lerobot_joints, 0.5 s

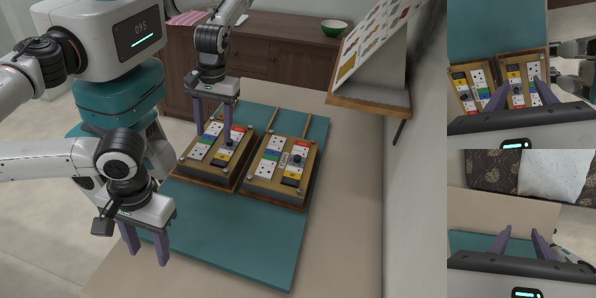R joints 80 79 -78 105 -91 92 -66, 409 -427 101, 0 0 -100, -100 -3 0, 56. L joints 107 1 -100 90 107 -81 -2, 387 -70 143, 1 0 -100, -100 -3 -1, 66. Torso joints 353. Base. Camera 683 -689 658, -30 71 -64, 92 39 0
{"right_j1.pos": 79.7, "right_j2.pos": 78.7, "right_j3.pos": -78.0, "right_j4.pos": 104.9, "right_j5.pos": -91.4, "right_j6.pos": 92.1, "right_j7.pos": -65.7, "right_grip.pos": 44, "left_j1.pos": 106.8, "left_j2.pos": 0.8, "left_j3.pos": -99.9, "left_j4.pos": 90.1, "left_j5.pos": 106.6, "left_j6.pos": -80.6, "left_j7.pos": -1.7, "left_grip.pos": 52, "t1.pos": 353.1, "forward.pos": 0.0, "left.pos": 0.0, "turn_left.pos": 0.0}

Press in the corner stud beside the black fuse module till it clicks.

{"right_j1.pos": 79.7, "right_j2.pos": 78.7, "right_j3.pos": -78.0, "right_j4.pos": 104.9, "right_j5.pos": -91.5, "right_j6.pos": 92.1, "right_j7.pos": -65.7, "right_grip.pos": 44, "left_j1.pos": 114.0, "left_j2.pos": 14.4, "left_j3.pos": -93.2, "left_j4.pos": 107.6, "left_j5.pos": 113.3, "left_j6.pos": -86.1, "left_j7.pos": 3.5, "left_grip.pos": 54, "t1.pos": 352.9, "forward.pos": -0.1, "left.pos": 0.1, "turn_left.pos": 0.0}
